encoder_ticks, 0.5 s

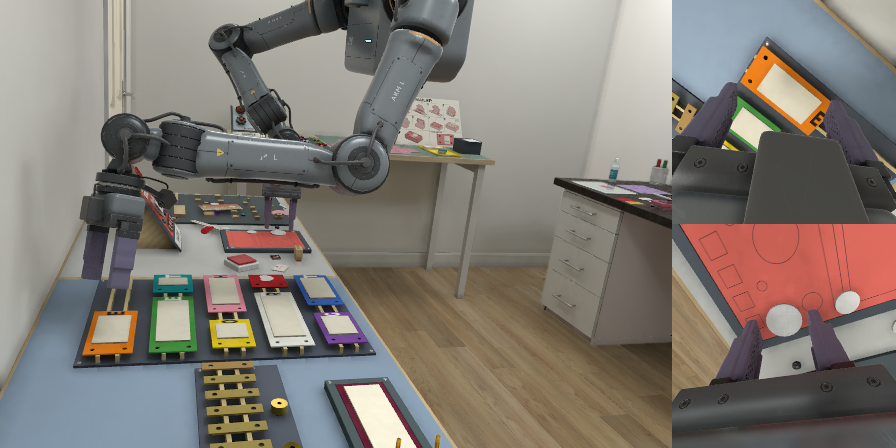R joints 69 27 -128 121 -55 -39 -82, 209 -140 856, 0 0 -100, 99 -17 0, 49. L joints 19 16 -6 80 1 -91 26, 567 390 927, 13 30 -95, 45 -87 -21, 94. Torso joints 637. Base. Camera 475 1273 1276, -27 -92 -27, -96 25 10
2837,2352,592,3421,1417,1604,1114,49,2269,2234,1975,2960,2062,1010,2347,94,637,0,0,2048

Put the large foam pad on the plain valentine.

2790,2374,625,3393,1416,1587,1066,49,2269,2234,1976,2961,2062,1010,2346,94,636,0,0,2048
